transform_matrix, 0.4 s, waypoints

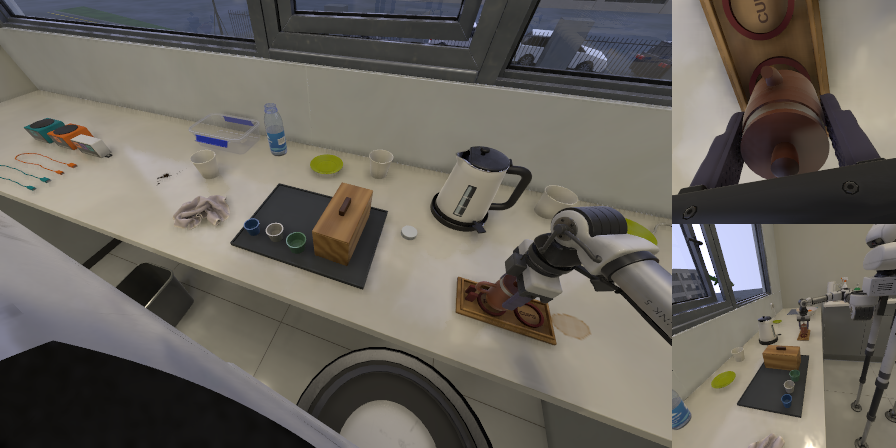R 632 -203 89, 0 0 -100, -99 -12 0, 57. Base. Camera 240 35 600, 59 30 -75, 45 -89 0
matrix: 0.115 -0.993 0.000 0.632 -0.993 -0.115 0.002 -0.203 -0.002 0.000 -1.000 0.089; gripper: 0.057
base: 0.000 0.000 0.000

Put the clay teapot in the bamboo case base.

matrix: 0.115 -0.993 0.000 0.634 -0.993 -0.115 0.002 -0.202 -0.002 0.000 -1.000 0.085; gripper: 0.048
